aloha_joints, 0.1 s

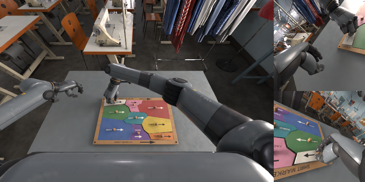R joints 64 1 -67 53 100 -79 -91, 458 155 45, -3 3 -100, -82 57 4, 4, tips 17 36 123, 24 56 124, 6 56 124, -14 42 57. L joints -18 77 -5 120 72 -38 -6, 473 373 113, 4 -2 -100, -87 49 -5, 18, tips 17 -29 123, 25 -64 124, 6 -65 124, -13 -40 66. Torso joints 720. Base. Head 0 56. Camera 121 1 663, 56 0 -83, 0 -100 0
[-0.307, 1.341, -0.093, 2.090, 1.252, -0.655, -0.102, 0.19, 0.017, -0.029, 0.123, 0.025, -0.064, 0.124, 0.006, -0.065, 0.124, -0.013, -0.040, 0.066, 1.117, 0.018, -1.168, 0.918, 1.742, -1.386, -1.586, 0.04, 0.017, 0.036, 0.123, 0.024, 0.056, 0.124, 0.006, 0.056, 0.124, -0.014, 0.042, 0.057, 0.720, 0.000, 0.000, 0.000, -0.001, 0.977]

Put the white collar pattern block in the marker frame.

[-0.307, 1.341, -0.093, 2.089, 1.253, -0.655, -0.103, 0.19, 0.017, -0.030, 0.123, 0.025, -0.063, 0.124, 0.006, -0.064, 0.124, -0.013, -0.041, 0.066, 1.114, -0.002, -1.170, 0.882, 1.736, -1.382, -1.605, 0.00, 0.017, 0.050, 0.118, 0.024, 0.049, 0.121, 0.006, 0.048, 0.120, -0.013, 0.042, 0.057, 0.720, 0.000, 0.000, 0.000, -0.002, 0.977]
